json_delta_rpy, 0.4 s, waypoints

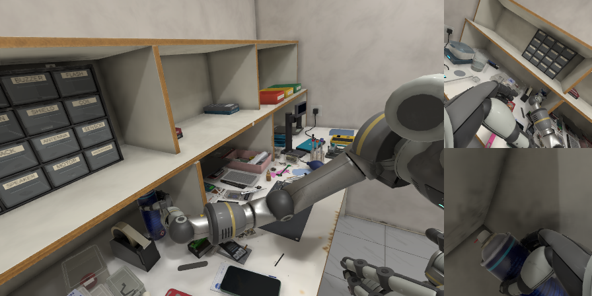R 920 -403 912, 90 -44 0, -44 -90 0, 59, tips 13 4 104, 18 75 105, 3 75 105, -11 76 102, -23 74 92. L 542 112 1116, -1 -95 -32, -99 -3 13, 81, tips 13 10 103, 18 -89 104, 3 -89 105, -11 -90 102, -24 -88 86. Camera 721 241 1316, -11 -92 -37, -98 17 -12

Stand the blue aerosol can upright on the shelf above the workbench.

{"right": {"position": {"x": -0.1, "y": 0.0, "z": 11.3}, "rotation": {"roll": 0.1, "pitch": 0.0, "yaw": -0.2}, "grip": 0.54, "thumb": {"thumb_x": 3.0, "thumb_y": 42.3, "thumb_z": -9.9}, "index": {"index_x": -1.1, "index_y": -23.0, "index_z": -2.0}, "middle": {"middle_x": 0.1, "middle_y": -12.0, "middle_z": -1.0}, "ring": {"ring_x": 0.8, "ring_y": -5.8, "ring_z": 0.0}, "little": {"little_x": 0.0, "little_y": -2.4, "little_z": 0.7}}, "left": {"position": {"x": -0.1, "y": 0.0, "z": 0.0}}}
